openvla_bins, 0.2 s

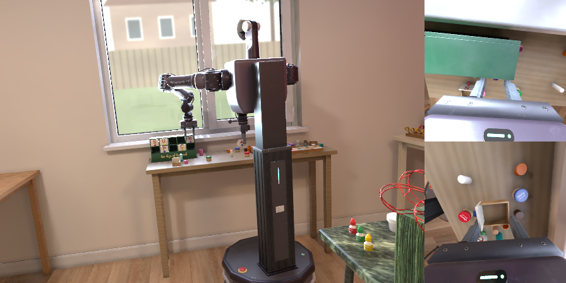R 220 -1 2154, 8 98 17, -2 -17 98, 61. L -151 -24 2107, 7 97 24, 99 -10 12, 40. Base. Camera 481, -7 -98 -17

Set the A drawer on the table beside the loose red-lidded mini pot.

125 130 127 127 110 127 124 128 128 131 128 128 128 93 128 128 128
